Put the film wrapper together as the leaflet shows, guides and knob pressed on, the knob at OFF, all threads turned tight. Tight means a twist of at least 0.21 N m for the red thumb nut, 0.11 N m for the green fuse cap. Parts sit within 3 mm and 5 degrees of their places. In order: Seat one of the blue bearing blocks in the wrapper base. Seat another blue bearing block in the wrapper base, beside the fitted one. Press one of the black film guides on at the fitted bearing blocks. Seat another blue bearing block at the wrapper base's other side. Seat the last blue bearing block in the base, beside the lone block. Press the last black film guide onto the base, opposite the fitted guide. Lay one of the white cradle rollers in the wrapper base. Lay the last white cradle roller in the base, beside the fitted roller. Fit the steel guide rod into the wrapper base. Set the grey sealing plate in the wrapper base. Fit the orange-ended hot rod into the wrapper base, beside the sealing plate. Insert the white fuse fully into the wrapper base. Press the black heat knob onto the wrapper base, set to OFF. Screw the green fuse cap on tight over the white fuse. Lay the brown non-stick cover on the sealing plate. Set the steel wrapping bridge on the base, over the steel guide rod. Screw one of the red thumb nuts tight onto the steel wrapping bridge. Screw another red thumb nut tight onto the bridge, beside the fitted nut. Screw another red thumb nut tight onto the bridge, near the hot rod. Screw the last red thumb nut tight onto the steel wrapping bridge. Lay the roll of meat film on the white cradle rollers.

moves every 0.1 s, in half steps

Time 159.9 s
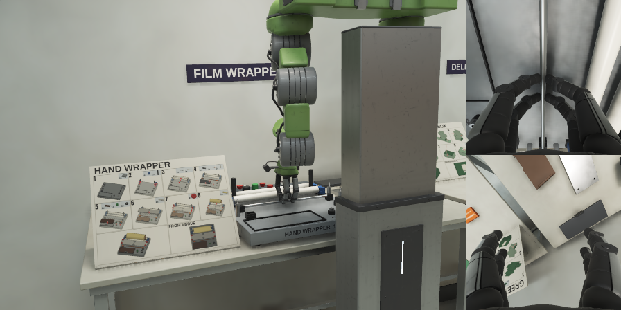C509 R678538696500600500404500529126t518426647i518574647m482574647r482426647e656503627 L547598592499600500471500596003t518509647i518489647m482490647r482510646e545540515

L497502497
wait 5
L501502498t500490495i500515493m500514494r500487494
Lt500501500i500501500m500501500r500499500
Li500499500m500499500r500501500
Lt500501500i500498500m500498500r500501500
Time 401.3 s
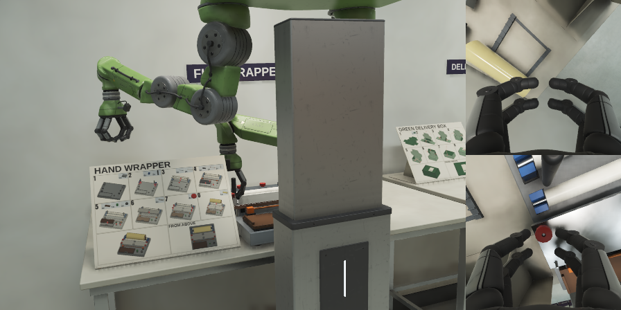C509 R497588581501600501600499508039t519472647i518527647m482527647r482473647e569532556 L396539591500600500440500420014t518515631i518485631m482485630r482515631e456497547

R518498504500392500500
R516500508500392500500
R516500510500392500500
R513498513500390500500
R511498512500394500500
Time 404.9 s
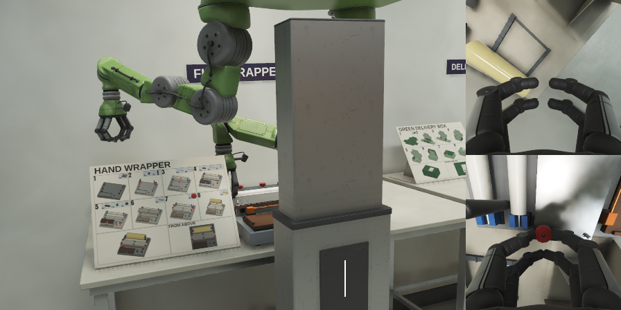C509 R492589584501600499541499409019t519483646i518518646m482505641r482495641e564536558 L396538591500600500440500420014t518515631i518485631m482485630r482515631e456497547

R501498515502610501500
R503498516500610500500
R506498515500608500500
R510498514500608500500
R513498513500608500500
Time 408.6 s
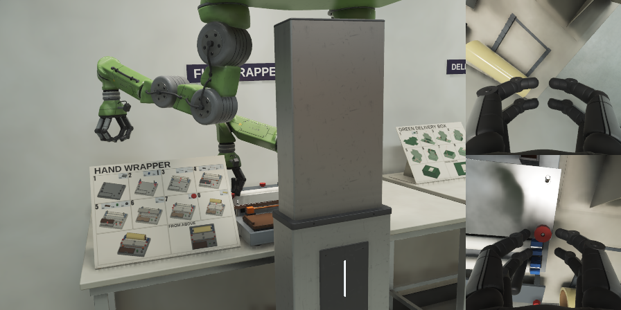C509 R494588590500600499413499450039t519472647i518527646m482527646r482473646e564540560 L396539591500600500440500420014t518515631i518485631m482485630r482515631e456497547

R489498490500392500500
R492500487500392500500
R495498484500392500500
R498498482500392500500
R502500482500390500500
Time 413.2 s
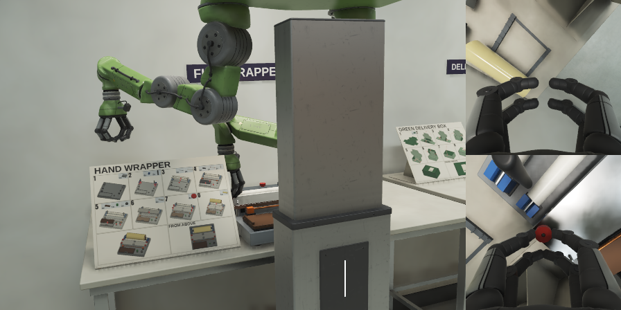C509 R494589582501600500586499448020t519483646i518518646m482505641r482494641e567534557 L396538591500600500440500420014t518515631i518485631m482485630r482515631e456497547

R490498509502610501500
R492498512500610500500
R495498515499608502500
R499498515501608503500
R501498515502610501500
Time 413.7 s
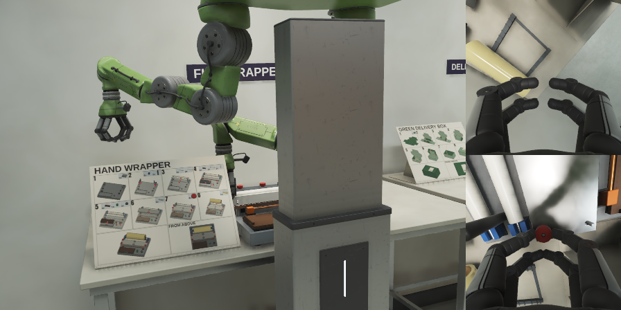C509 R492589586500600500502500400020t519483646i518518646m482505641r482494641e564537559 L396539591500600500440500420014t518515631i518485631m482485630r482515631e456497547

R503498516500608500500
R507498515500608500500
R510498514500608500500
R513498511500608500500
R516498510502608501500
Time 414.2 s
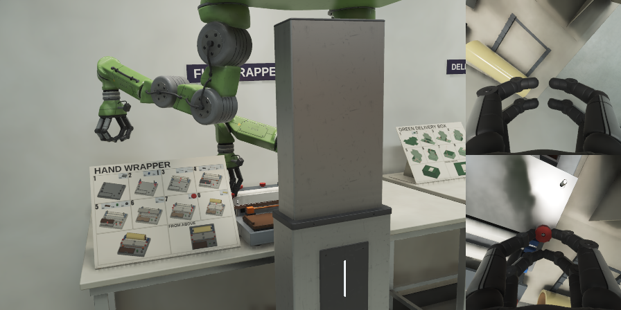C509 R494589589500600499417499444020t519483646i518518646m482505641r482494641e564539560 L396539591500600500440500420014t518515631i518485631m482485630r482515631e456497547

R517498506502610501500
R518500504500610500500
R519500500500608500500
R518498498500608500500
R516500495500608500500
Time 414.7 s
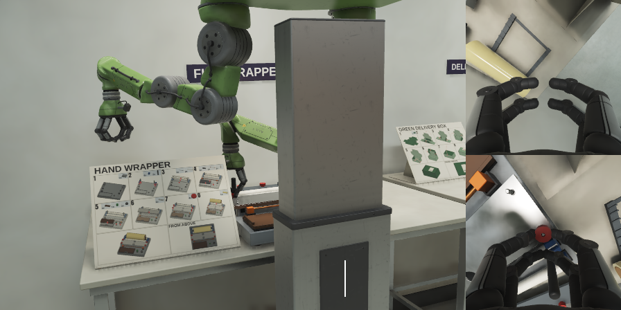C509 R498589590499600500408500539020t519482646i518518646m482505641r482494641e567543559 L396539591500600500440500420014t518515631i518485631m482485630r482515631e456497547

R515500493500598500500
R511498493500576500500
R508498494500548500500
R505500498500522500500
hold
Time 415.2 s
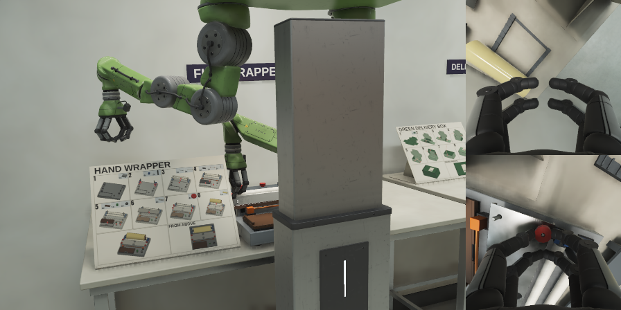C509 R500589588499600500438500578020t519482646i518518646m482505641r482494641e569545558 L396539591500600500440500420014t518515631i518485631m482485630r482515631e456497547

R502498501
hold
Rt500512496i500483494m500491496r500509496
Rt500501500i500499500m500499500r500501500
Rt500499500i500501500m500501500r500499500
Rt500499500i500502500m500501500r500499500
R503500499t500499499i500502499m500502499r500498499
Rt500498500i500503500m500502500r500498500
Rt500492499i500508500m500514502r500487502
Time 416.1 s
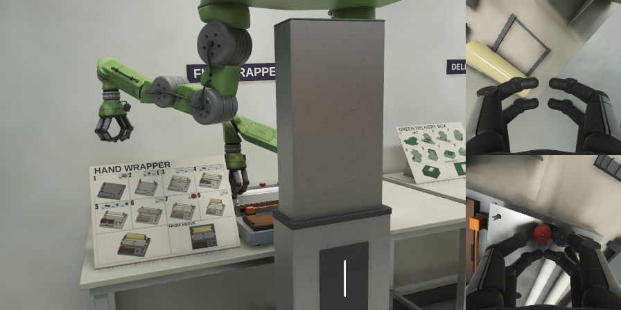C509 R500589589499600500438500578027t519478647i518521646m482508642r482491642e569544558 L396539591500600500440500420014t518515631i518485631m482485630r482515631e456497547

Rt500491500i500506501m500516504r500485504
Rt500495500i500505500m500516504r500485504
Ri500502500m500510502r500490502
R502498501500488500500t500501500m500506501r500494501
R499498502500466500500r500497501
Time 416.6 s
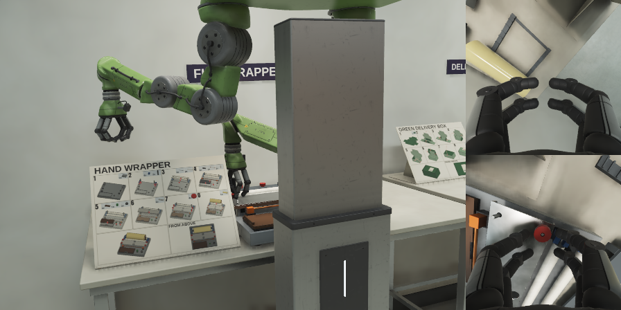C509 R500589589500600500433500574039t519472646i518527646m482526646r482474646e569544558 L396539591500600500440500420014t518515631i518485631m482485630r482515631e456497547

R494498504500440500500
R492500506500414500500
R487498506500398500500
R486498504500392500500
R485498499500392500500e488480504
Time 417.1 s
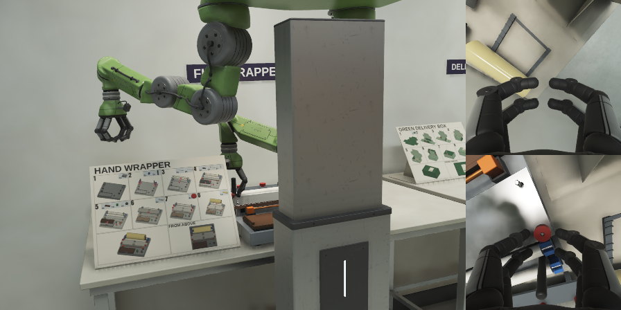C509 R496589590500600499400500498039t519472646i518527646m482527646r482473647e566542560 L396539591500600500440500420014t518515631i518485631m482485630r482515631e456497547

R487498495500392500500
R488498492499392502500
R489500490499390502500
R492500487500390500500
R493498485500392500500
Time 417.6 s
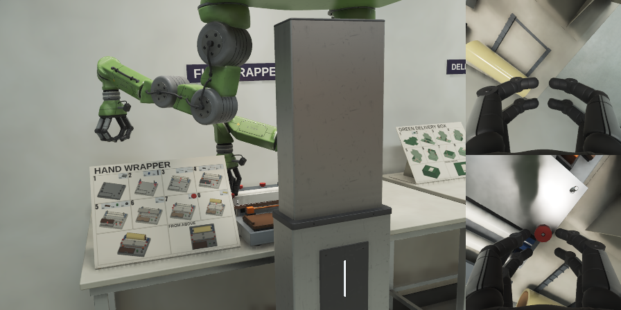C509 R493589588500600499448499415039t519472646i518527646m482527646r482473647e563538560 L396539591500600500440500420014t518515631i518485631m482485630r482515631e456497547

R497498484500392500500
R499498483500392500500
R502498482500392500500
R506498483500392500500
R510500484500392500500
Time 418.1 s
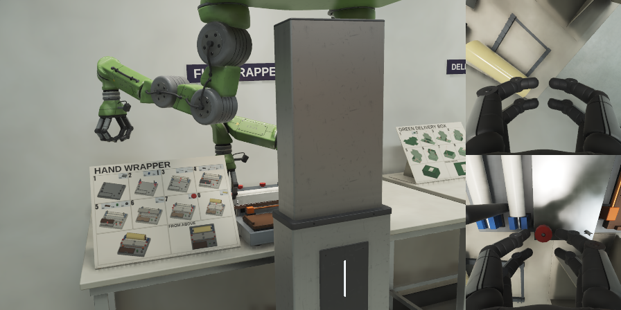C509 R492589584501600500543499410039t519472646i518527646m482527646r482473647e564536558 L396539591500600500440500420014t518515631i518485631m482485630r482515631e456497547

R511498485500392500500
R515500486500392500500
R517500489500390500500
R517498493500390500500e516484495
R518498496500392500500
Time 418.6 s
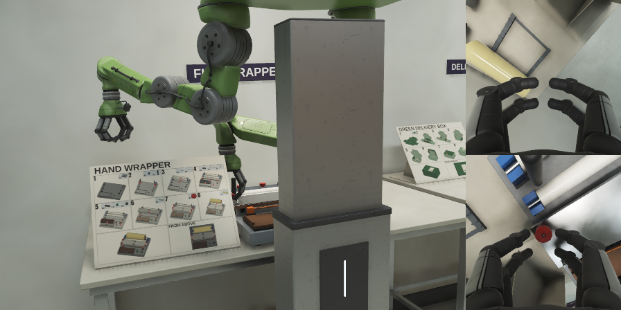C509 R495589581501600501598499478039t519472646i518527646m482527646r482473647e568533556 L396539591500600500440500420014t518515631i518485631m482485630r482515631e456497547

R520498498500392500500
R520500503500392500500
R517500506500392500500
R514498509500392500500
R513498511500392500500
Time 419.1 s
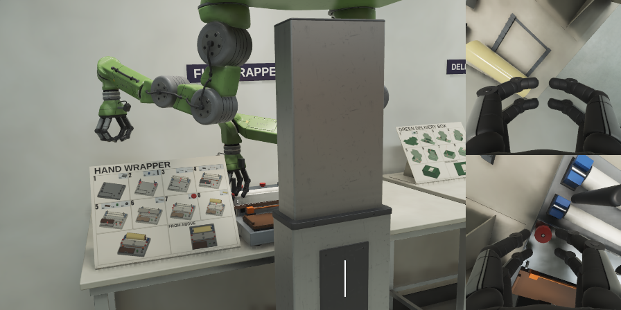C509 R499589583500600501572500570039t519472646i518527646m482527646r482473647e572530555 L396539591500600500440500420014t518515631i518485631m482485630r482515631e456497547

R513498513500390500500
R509500511500402500500
R505500510500424500500
R504498508500452500500
R503498503500480500500
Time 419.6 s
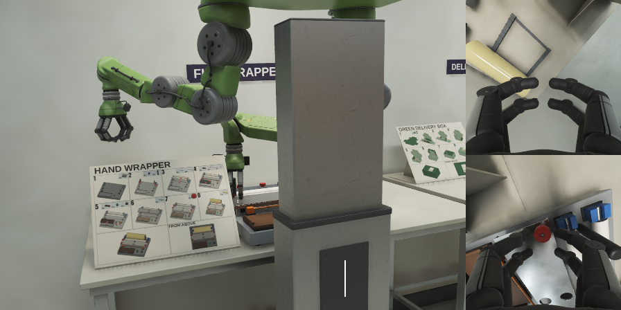C509 R501589586499600500503500600039t519472646i518527646m482527646r482473647e573528556 L396539591500600500440500420014t518515631i518485631m482485630r482515631e456497547

hold
hold
hold
Rt500505500i500495500m500496500r500505500
Rt500511500i500489500m500490500r500511500
Rt500511500i500488500m500489500r500512500
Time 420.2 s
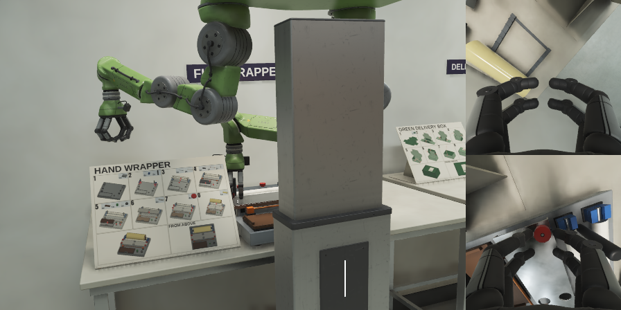C509 R501589586499600500501500600027t519479646i518521647m482522646r482479647e573528556 L396539591500600500440500420014t518515631i518485631m482485630r482515631e456497547

Rt500511500i500490500m500489500r500510500
R503498499t500507497i500489496m500490497r500511496
Rt500519490i500472485m500476487r500525486
Rt500530482i500458472m500465475r500536474
Rm500470479r500530479
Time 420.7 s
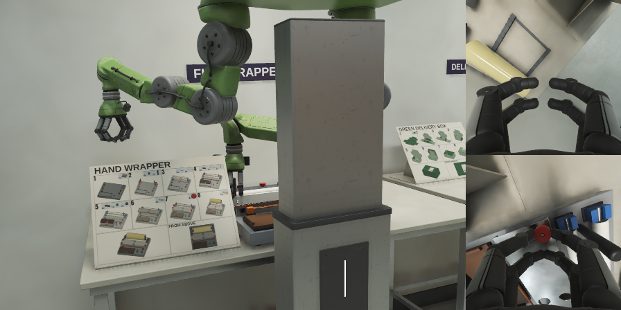C509 R501589586500600500501500600019t519482646i518517646m482506640r482496640e573528556 L396539591500600500440500420014t518515631i518485631m482485630r482515631e456497547

R501496496500510500500t499533482i500457472m500471481r500529481
R503494492502532501500r500528482
R500494487502560501500
R499496485500586500500r500528481
R495496484499600502500
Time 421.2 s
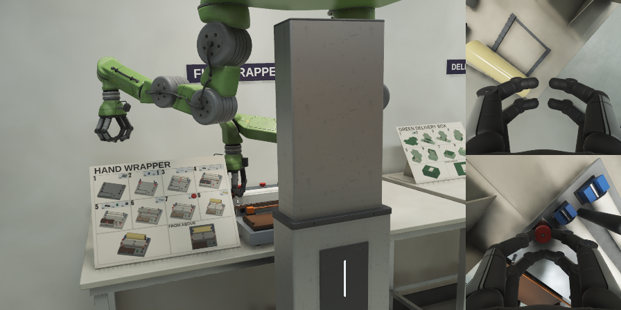C509 R500589583501600500549499587019t518482645i518517646m482505641r482496641e572529555 L396539591500600500440500420014t518515631i518485631m482485630r482515631e456497547

R493496485501604503500
R490496486501606503500
R489496490500608500500
R487496494500608500500
R487496495502606501500
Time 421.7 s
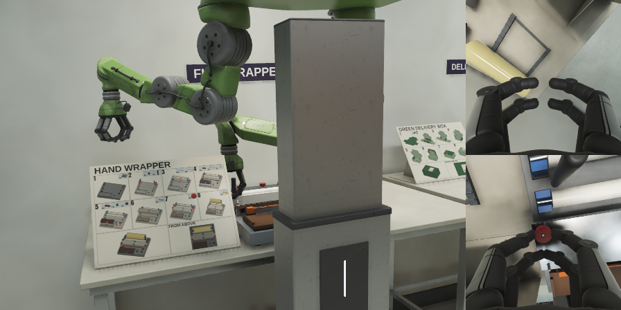C509 R497589581501600500600499508019t518483645i518518646m482505641r482496641e569532556 L396539591500600500440500420014t518515631i518485631m482485630r482515631e456497547

R485496499501606503500
R487496502499608502500
R488496504499608502500
R489496507502606501500
R490496509502606501500
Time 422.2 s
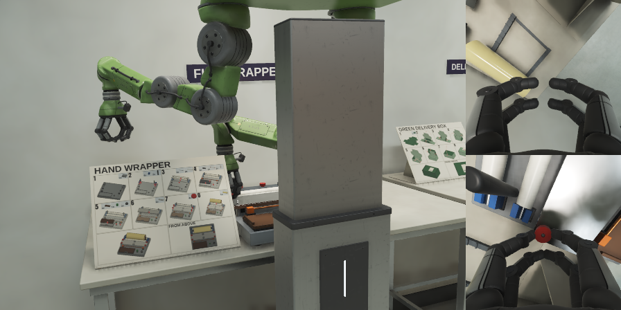C509 R493589583501600500562499422019t518483645i518518646m482505641r482496641e565535557 L396539591500600500440500420014t518515631i518485631m482485630r482515631e456497547

R494496513500606500500t501531483i499456472
R497496514500606500500i499456472
R499496515502606501500i499456472
R504496514502608501500i499456472
R506496515500608500500i499456472
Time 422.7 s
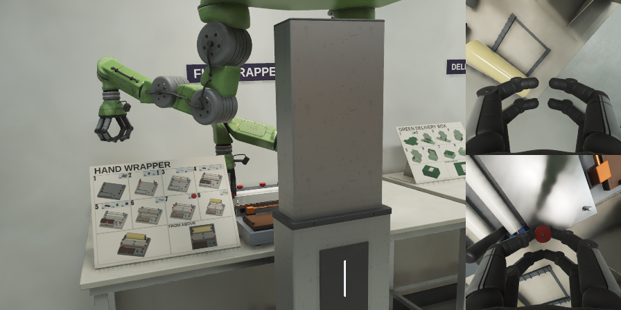C509 R492589587500600499469499405019t518482646i518517646m482505641r482496641e563538559 L396539591500600500440500420014t518515631i518485631m482485630r482515631e456497547

R510496514500608500500i499456472
R513496511500606500500i499456472
R514496509500606500500i499456471
R517496506500606500500i498456471
R518496504500608500500i498456471
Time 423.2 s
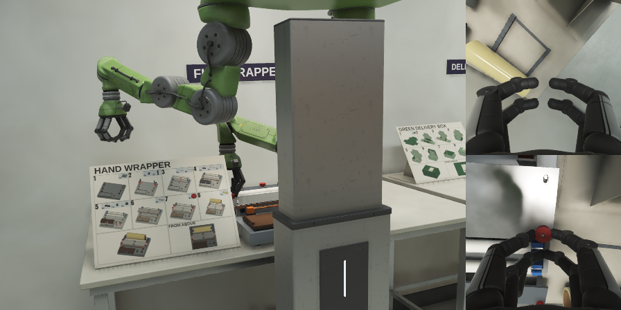C509 R495589590499600499407499463019t518483646i518518646m482505641r482496641e565541560 L396539591500600500440500420014t518515631i518485631m482485630r482515631e456497547

R519496500500608500500i498456471
R518496498500596500500i498456471
R514496496500576500500i498456471
R509496499500548500500i498456471
R505496498500522500500i498456471
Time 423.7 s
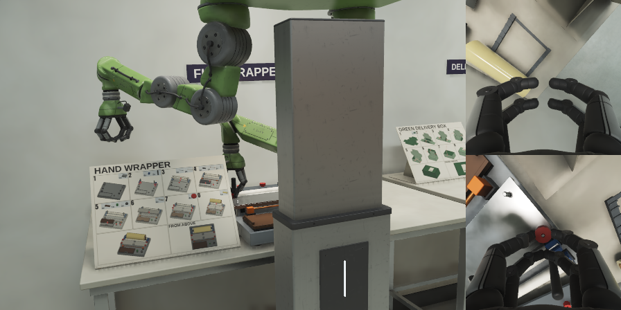C509 R498589590499600500407499537019t517483645i518517646m482505641r482496641e568543559 L396539591500600500440500420014t518515631i518485631m482485630r482515631e456497547

R504496499500508500500i498456471
Rt502531483i498456471
Ri498456471
Rt501517493i498475489m500484492r500516492
Rt500501500i500499500m500499500r500501500
Rt500499500i500501500m500501500r500499500
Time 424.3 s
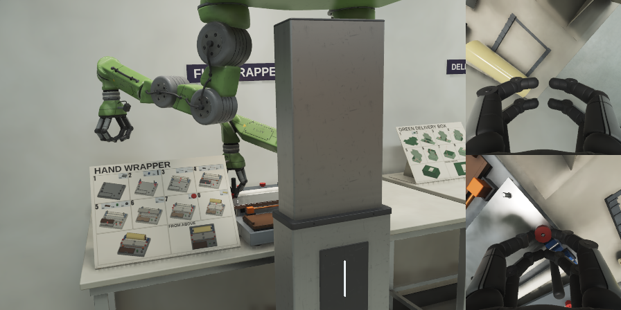C509 R498589590499600500407499538022t516481646i518519647m482507642r482495642e568543559 L396539591500600500440500420014t518515631i518485631m482485630r482515631e456497547

R503498499t500499500i500501500
Rt500499499i500501499m500501499r500499499
Rt500498500i500502500m500502500r500498500
Rt501494500i500505500m500510503r500488503
Rt502493500i500505500m500513504r500486504
Rt502496500i500503500m500513504r500486504
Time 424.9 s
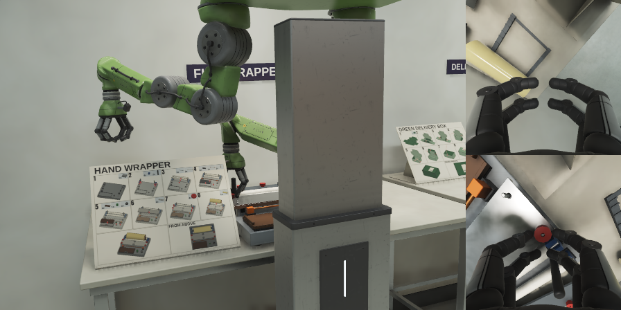C509 R498589590499600500408499539030t517476646i518523646m482512643r482488643e568543559 L396539591500600500440500420014t518515631i518485631m482485630r482515631e456497547

Rt501500500m500509502r500491502
Rr500494501
Rm500503501
R503500497r500498501
hold
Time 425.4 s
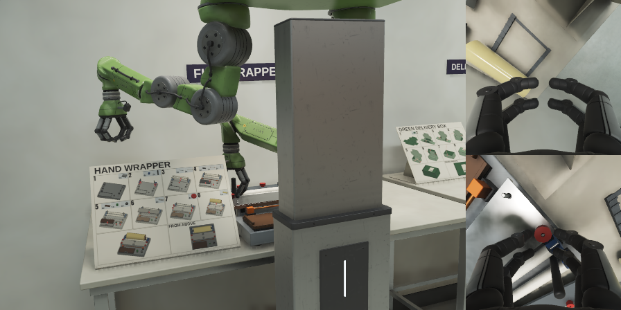C509 R498589590499600500408499539034t518475646i518525646m482524646r482476646e568543559 L396539591500600500440500420014t518515631i518485631m482485630r482515631e456497547

hold
hold
R503480499e489506502
R503464499
R501470498
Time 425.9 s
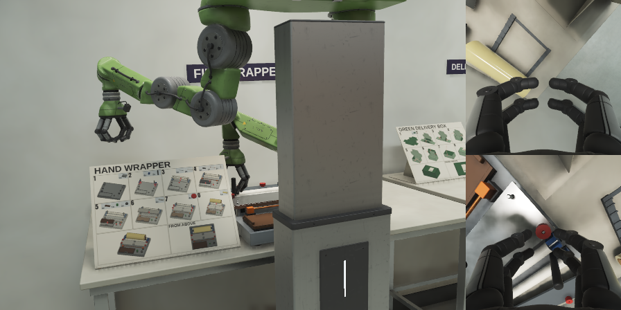C509 R498586589499600500408499539034t518475646i518525646m482525647r482475647e567544559 L396539591500600500440500420014t518515631i518485631m482485630r482515631e456497547

R503488499
hold
hold
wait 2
R513488494497486501500t500504501i500495500m500495500r500505500
R521478488496472505500
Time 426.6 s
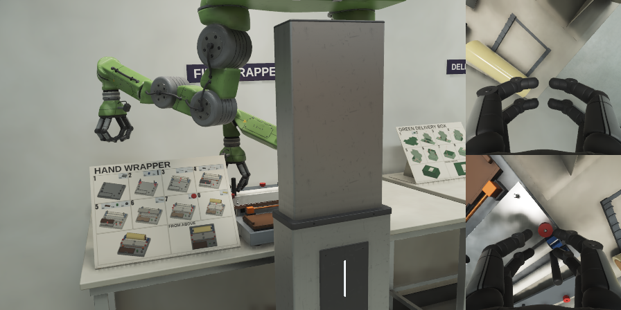C509 R499583589498600499405499532030t518477647i518523646m482523647r482477647e567543559 L396539591500600500440500420014t518515631i518485631m482485630r482515631e456497547

R527482484496466507500t500504500m500495500r500505500
R529490482496464507500t500506500i500495500m500495500r500505500
R531494483498462506500t500506500i500495500m500495500r500505500
R529496482498462506500m500495500r500505500
R529498482497462508500t500505500i500495500m500494500r500505500
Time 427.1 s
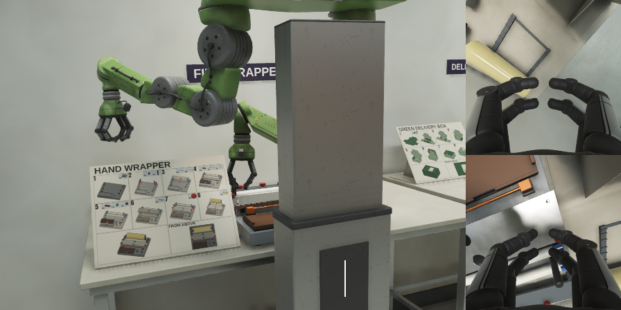C509 R506581585494600495400494502017t518484647i518517646m482516647r482484647e575544556 L396538591500600500440500420014t518515631i518485631m482485630r482515631e456497547

R527498484497462508500t500506500i500495500m500494500r500505500
R527498482497464508500i500495500m500494500r500505500
R527496482497464508500t500505500i500495500m500494500r500505500
R525496481497462509500t500505500i500495500m500494500r500505500
R521498482499462510500t500505500i500495500m500494500r500505500
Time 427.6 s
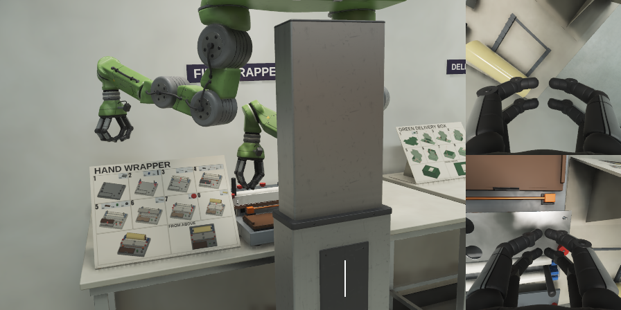C509 R513580580488599489408484465001t518492647i518509647m482507647r482491647e584544552 L396539591500600500440500420014t518515631i518485631m482485630r482515631e456497547

R517496481501464509500t500505500i500495500r500505500
R517496481501464509500t500501499i500499499m500498499r500502499
R515498480499464510500t500507497i500490496m500489495r500511495
R513498481501464511500t500509496i500487495m500486494r500513494
R509496480501464511500t500510496i500487495m500486494r500513494
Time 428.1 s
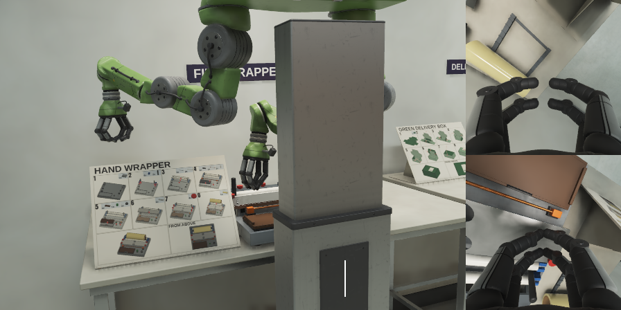C509 R516579575483597485426477437000t518495647i518507647m482505647r482493647e590544549 L396539591500600500440500420014t518515631i518485631m482485630r482515631e456497547

R507496479501464511500t500504499i500495498m500494498r500506498
R503496478502464513500
R501498477502464513500t500503498m500495497r500505498
R500498477502464511500t500503498i500496498m500495497
R498496476502464511500i500495498
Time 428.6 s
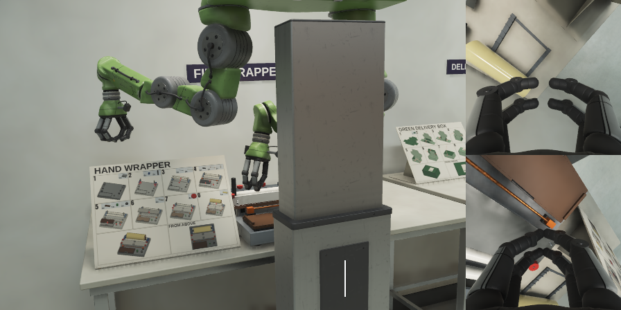C509 R516578569478596480454472416000t518495647i518507647m482505647r482493647e593545547 L396539591500600500440500420014t518515631i518485631m482485630r482515631e456497547

R494496475504464514500
R491498476503464516500
R488498475504466514500
R486496474504466514500
R486496474505466516500m500495498
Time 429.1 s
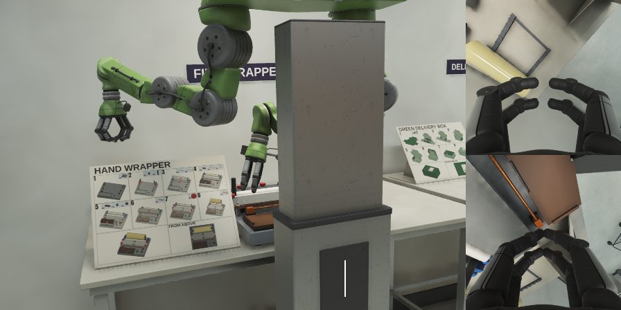C509 R512578562473593475488471405000t518495647i518507647m482505647r482493647e594545547 L396539591500600500440500420014t518515631i518485631m482485630r482515631e456497547

R485496476505466516500
R486496474506466515500i500496498r500504497
R486496474505466516500t500503498
R483498475507466517500m500496497r500504498
R485496476507466517500
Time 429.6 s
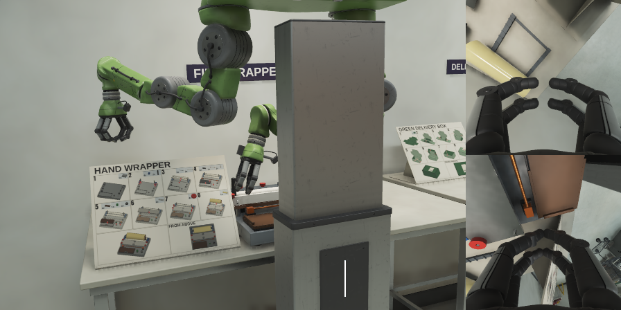C509 R507577556468590471522477405000t518495646i518507646m482505646r482493646e595546547 L396539591500600500440500420014t518515631i518485631m482485630r482515631e456497547

R488496479504474514500
R493498485503482510500m500496498
R491498490502490505500
R490498492
R489500494
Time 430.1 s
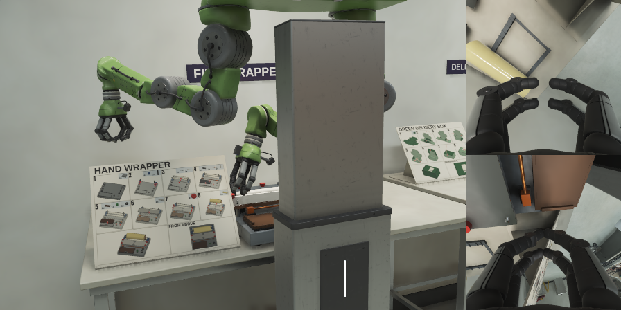C509 R504577552467589469534481408000t518495646i518507646m482506646r482493646e593546547 L396539591500600500440500420014t518515631i518485631m482485630r482515631e456497547

R489500494t500502498
R489498494
R491498495t500502499r500502499
Rt500503499
Rm500498499
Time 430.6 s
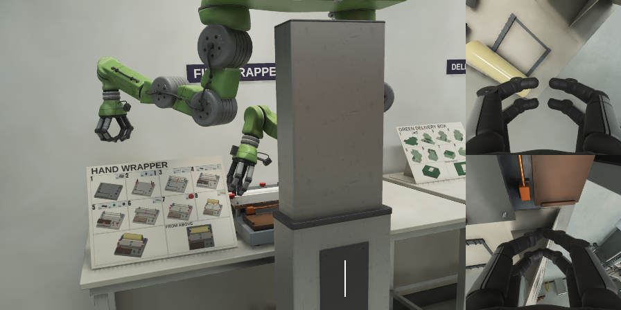C509 R501577552467589469534481408000t518494646i518507646m482505645r482493646e591546548 L396539591500600500440500420014t518515631i518485631m482485630r482515631e456497547

hold
Ri500497499r500502499
R500500500m500499499r500501499
R491500497m500499499
R482498492
R476498490r500500499
R474498489m500500499
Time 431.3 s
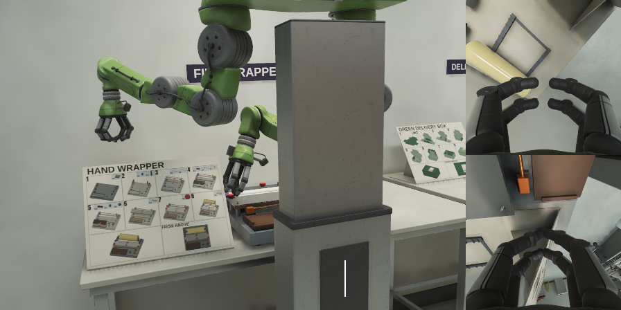C509 R497577551467589469534481408000t518494646i518507646m482505645r482493645e588546549 L396539591500600500440500420014t518515631i518485631m482485630r482515631e456497547

R476498490r500500499
R480498491
R489500494m500501500
Rr500499500
hold
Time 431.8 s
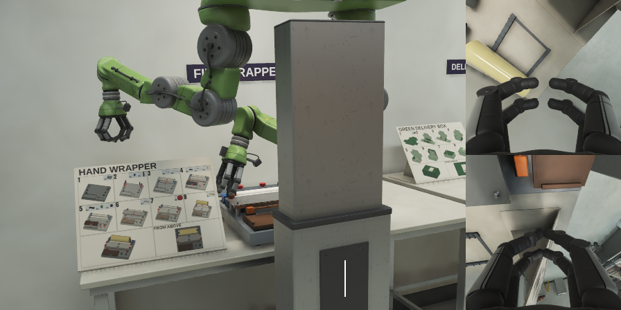C509 R493577549467589469534481408000t518494646i518507646m482505644r482493645e584546550 L396539591500600500440500420014t518515631i518485631m482485630r482515631e456497547

hold
Rm500501500
hold
Rt500502499r500501500
R504500499m500499500
Rt500498501i500501501m500508502r500493502
Rt500499501i500500501m500505503r500496502
Rm500503502r500498502
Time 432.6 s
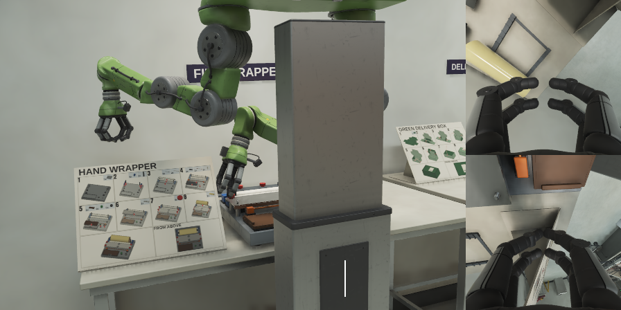C509 R493577549467589469534481408000t518493647i518508647m482511646r482488646e584546550 L396539591500600500440500420014t518515631i518485631m482485630r482515631e456497547

R504498499t500501500i500498500m500500501
R514498503t500502500m500497500r500503500
R526500505m500497500r500504500
R539500509m500496500r500504500
R547500512i500498499m500496499r500504499
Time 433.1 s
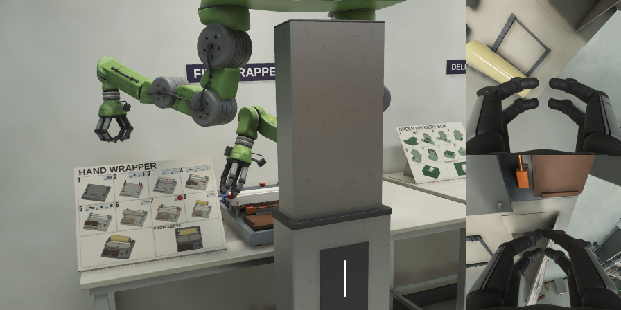C509 R496577550467589469534481408000t518493647i518507647m482509647r482491647e588546549 L396539591500600500440500420014t518515631i518485631m482485630r482515631e456497547

R540498512t500512494i500482491m500485492r500515492
R529498508t500525484i500465476m500468478r500532478
R516500503t500528481i500461470m500464473r500536473
R506500500t500521486i500469479m500473482r500527482
Rt500513492i500478488m500483490r500518490
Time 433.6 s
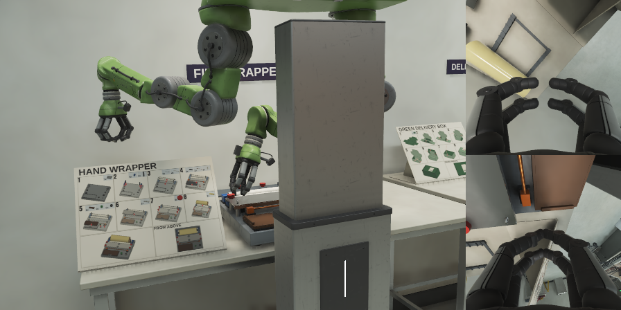C509 R504577552466589469534481408000t518496646i518505646m482505644r482495645e593546547 L396539591500600500440500420014t518515631i518485631m482485630r482515631e456497547

Rt500506496i500488494m500492496r500508496
R504498501t500502498i500494497m500498498r500502498
R507496515504496501500t500496499i500502499m500504500r500495500
R511496535506490500500t500485501i500516501m500516502r500484502
R518498565511484499500t500477501i500524501m500523502r500477502
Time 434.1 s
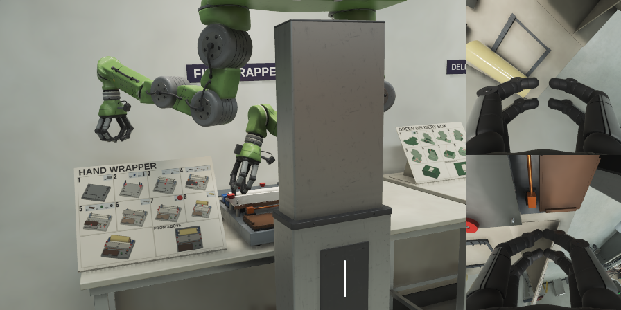C509 R505576556467590470537483409002t518490645i518508646m482510645r482490645e592546548 L396538591500600500440500420014t518515631i518485631m482485630r482515631e456497547

R522502592515478499500
R524506603518476498500t500490500r500489500
R525506606518474498500i500505500m500504500
R528504605516474495500t500501500i500501500
R527504606516474495500i500499500m500499500r500501500
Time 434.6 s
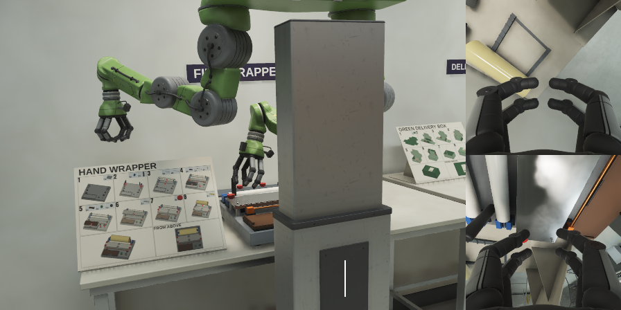C509 R510578583475594476556494418042t518471646i518529647m482529647r482471646e585542553 L396539591500600500440500420014t518515631i518485631m482485630r482515631e456497547

R527506606518472496500
R525506606518472498500t500501500
R525504606516474495500i500499500m500499500
R527504606515474494500t500501500m500499500r500501500
R527504606515472494500t500501500i500499500m500498500
